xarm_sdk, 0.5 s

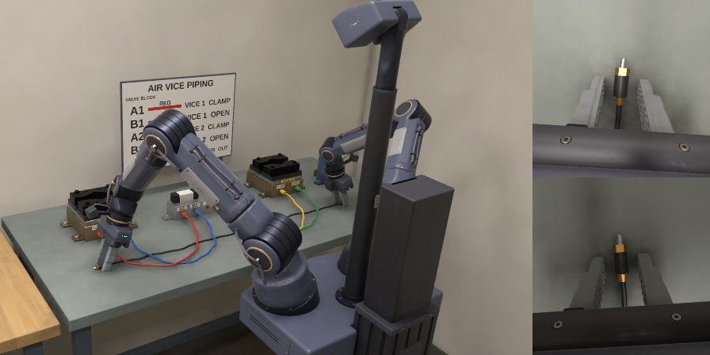R 480 -444 15, 0 -36 -93, -100 0 0, 32. L 484 438 15, 0 35 -94, 100 1 0, 32. Base. Camera -858 959 861, 73 -57 -38, -59 -80 7
right.set_servo_cartesian([479.9, -444.1, 14.8, 179.8, -21.1, -89.7])
right.set_gripper_position(249)
left.set_servo_cartesian([483.6, 437.9, 14.7, 180.0, -20.2, 90.4])
left.set_gripper_position(248)
base.move(0.0, 0.0, 0.0)

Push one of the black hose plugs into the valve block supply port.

right.set_servo_cartesian([479.5, -444.8, 14.0, 179.6, -21.5, -89.6])
right.set_gripper_position(2)
left.set_servo_cartesian([482.7, 438.4, 13.1, 180.1, -20.2, 90.4])
left.set_gripper_position(1)
base.move(0.1, 0.0, 0.0)
